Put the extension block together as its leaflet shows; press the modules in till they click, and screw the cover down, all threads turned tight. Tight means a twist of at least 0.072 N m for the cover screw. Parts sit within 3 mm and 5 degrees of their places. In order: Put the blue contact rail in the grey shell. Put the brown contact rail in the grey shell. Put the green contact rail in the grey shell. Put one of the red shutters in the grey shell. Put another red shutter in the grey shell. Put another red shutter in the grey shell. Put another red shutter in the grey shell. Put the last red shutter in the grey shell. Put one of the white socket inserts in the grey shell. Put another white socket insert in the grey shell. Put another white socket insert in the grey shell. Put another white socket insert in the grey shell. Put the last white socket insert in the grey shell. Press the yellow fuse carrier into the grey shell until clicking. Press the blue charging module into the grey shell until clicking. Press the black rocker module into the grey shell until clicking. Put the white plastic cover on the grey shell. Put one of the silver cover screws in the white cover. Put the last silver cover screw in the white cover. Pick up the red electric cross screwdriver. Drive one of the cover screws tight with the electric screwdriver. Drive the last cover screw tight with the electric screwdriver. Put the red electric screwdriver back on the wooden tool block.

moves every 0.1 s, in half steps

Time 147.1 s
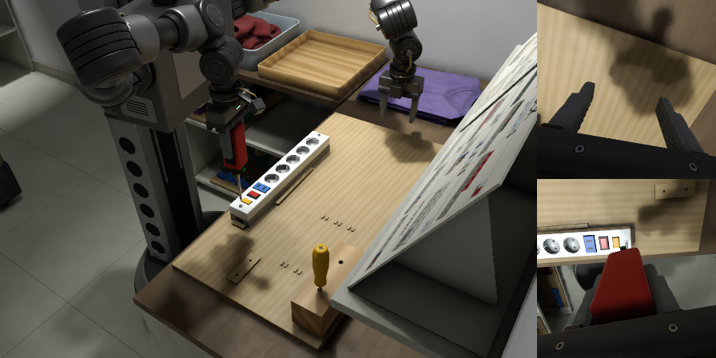C539 R468663473500600500453500411042e428579428 L576698550500600500586500449072e550605601

R558486446500504500500e500492506
R575494431500506500500e512494510
R585498421500506500500e520494513
R585498419498506498500e529496515
R585498419498506498500e540504513
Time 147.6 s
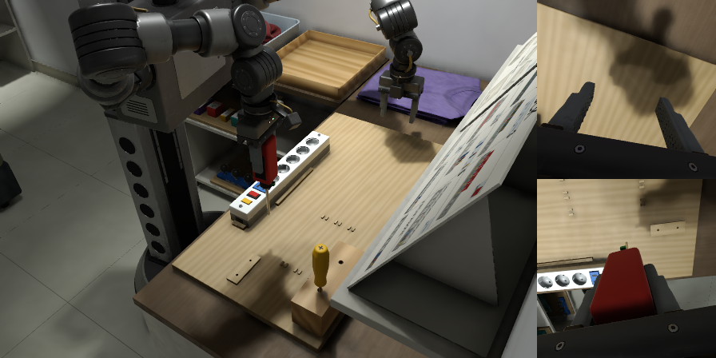C539 R487662456500600501450500414042e431577430 L576699549501600500586500449072e550605601

R585498419498506498500e545508516
R587500419498506500500
R587498419498506500500
R587498419498508500500
R585498421498506498500
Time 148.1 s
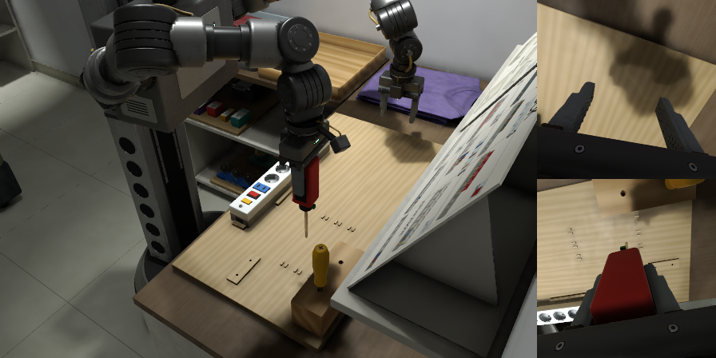C539 R507662436499600501445500417042e444580435 L576699549501600500586499449072e550604601

R583498423498506498500
R575498431
R560498446500504498500
R539498465
R519498485498502500500
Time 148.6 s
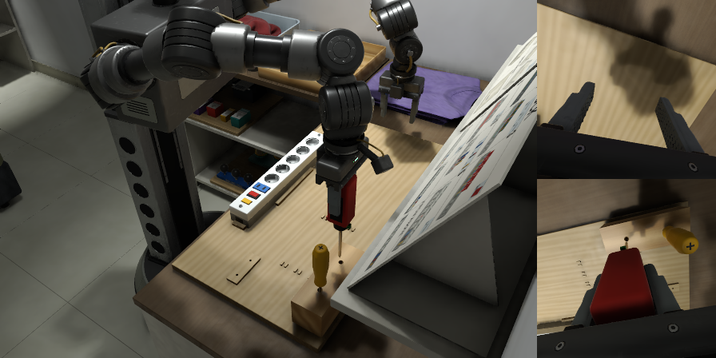C539 R522662423500600501442501418042e461587445 L576699549500600500586500449072e550605601

hold
R500496500
hold
hold
R500502502
R498508502500502500500
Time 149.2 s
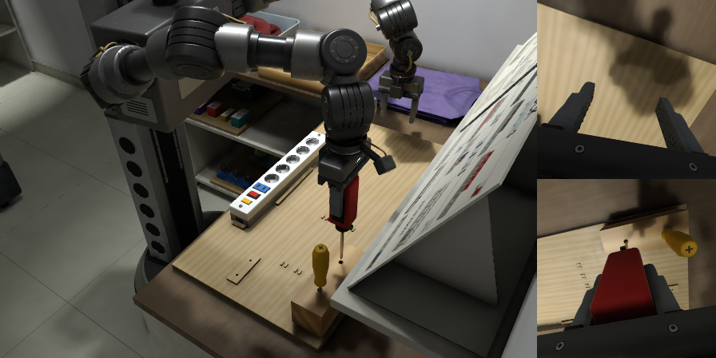C539 R522662423500600500442500418042e462587446 L576699549500600500586500449072e550605601

R498520502
R498530502
R500546500
R500558500
R500562500
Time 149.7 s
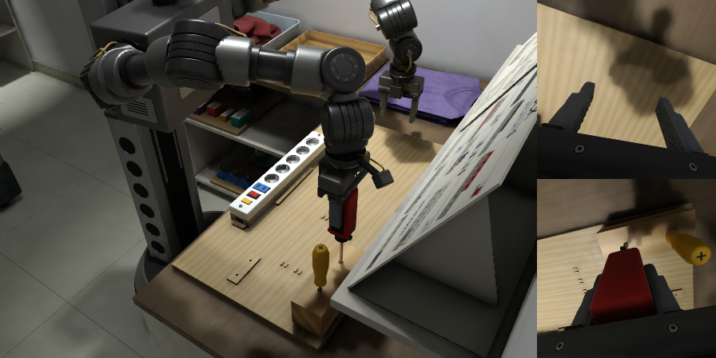C539 R522671423500600500442500419042e462592442 L576699549500600500586500449072e550605601

R498556502
R500540502
R500524502
R500510502
hold
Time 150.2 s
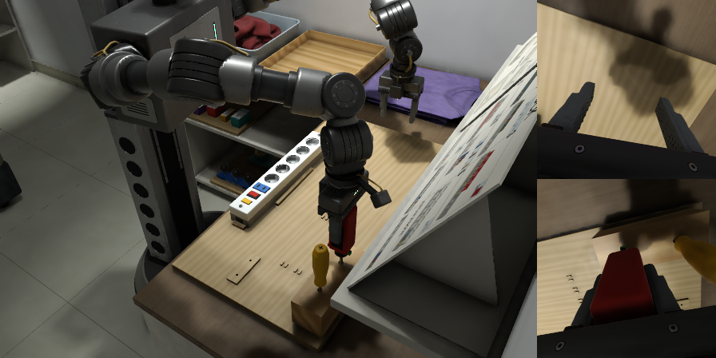C539 R522681423500600500442500419042e462597439 L576699549500600500586500449072e550605601

hold
hold
hold
R498498500500500500516
hold
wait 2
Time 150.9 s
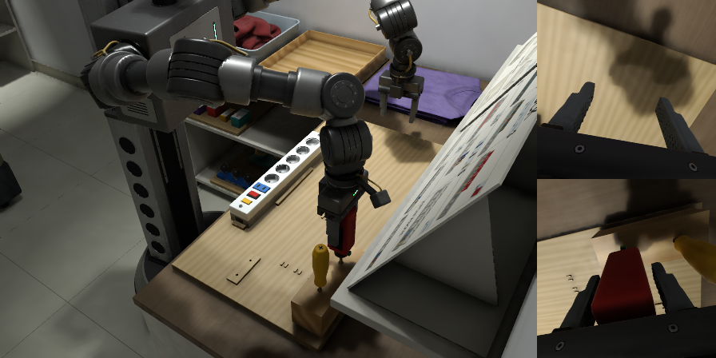C539 R522681423500600500442500419058e462597439 L576699550500600500586500449072e550605601

R500498500
R500488500
R500470500
R500440500
R500414502
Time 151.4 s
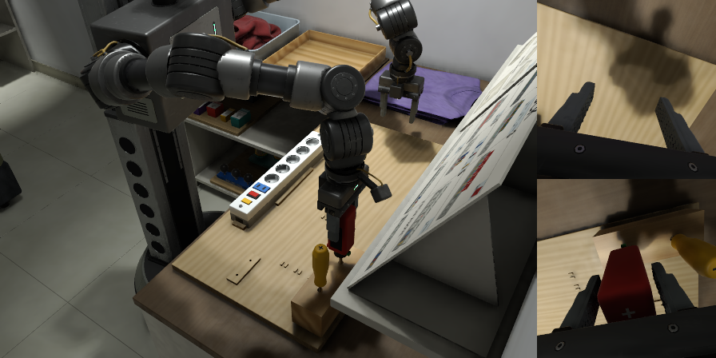C539 R522676423500600500442500419058e462594441 L576699549500600500586500449072e550605601

R496402504
R488410510
R469436523
R447464538
R428486549
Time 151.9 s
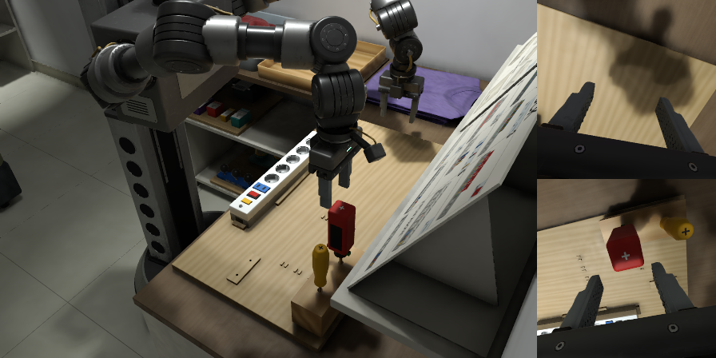C539 R517658427500600500442500419058e456583443 L576699550500600500586500449072e550605601

R422494553e416468457
R436498546e433468476
R457498534e456476488
R479500519
hold
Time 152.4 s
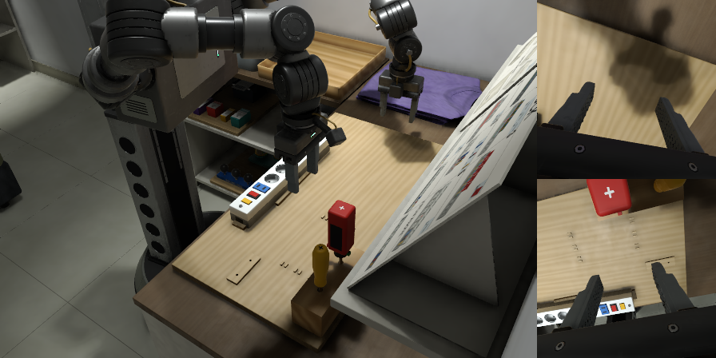C539 R504657436500600499442500419058e442577436 L576699550500600500586499449072e550604601

hold
hold
hold
hold
hold
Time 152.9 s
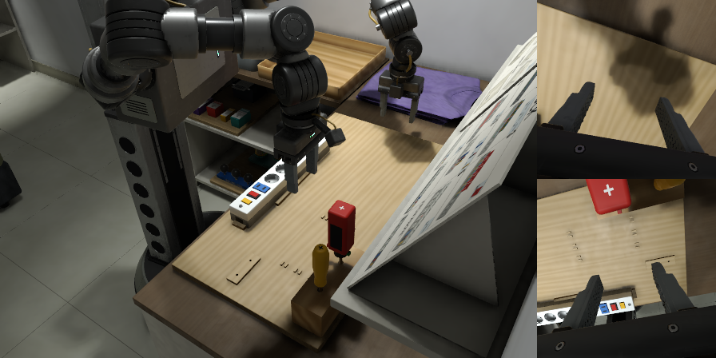C539 R504657436500600500442500419058e442577436 L576699550500600500586500449072e550605601

hold
hold
hold
hold
hold
